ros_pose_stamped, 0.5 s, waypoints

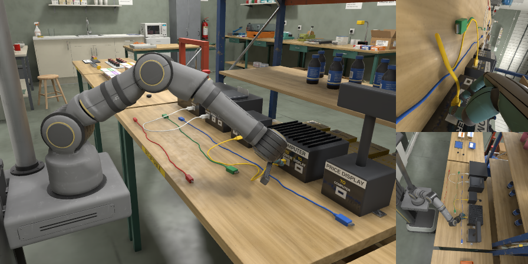R 606 -156 41, 80 5 -60, -4 100 3, 2, tips 16 28 104, 14 47 106, 5 38 52. Base. Camera 20 -793 444, 42 84 -35, 89 -45 0
pose: {position: {x: 0.6056, y: -0.1556, z: 0.0412}, orientation: {x: -0.010, y: 0.895, z: 0.022, w: 0.445}}
gripper: {position: 0.0016}
thumb: {thumb_x: 0.0157, thumb_y: 0.0284, thumb_z: 0.1038}
index: {index_x: 0.0138, index_y: 0.0471, index_z: 0.1057}
middle: {middle_x: 0.0053, middle_y: 0.0379, middle_z: 0.0523}
base: {forward: 0.0000, left: 0.0000, turn_left: 0.000}

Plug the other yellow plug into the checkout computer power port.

pose: {position: {x: 0.6166, y: -0.1561, z: 0.0410}, orientation: {x: -0.009, y: 0.894, z: 0.021, w: 0.447}}
gripper: {position: 0.0000}
thumb: {thumb_x: 0.0167, thumb_y: 0.0538, thumb_z: 0.0919}
index: {index_x: 0.0190, index_y: 0.0203, index_z: 0.0913}
base: {forward: 0.0000, left: -0.0002, turn_left: 0.000}
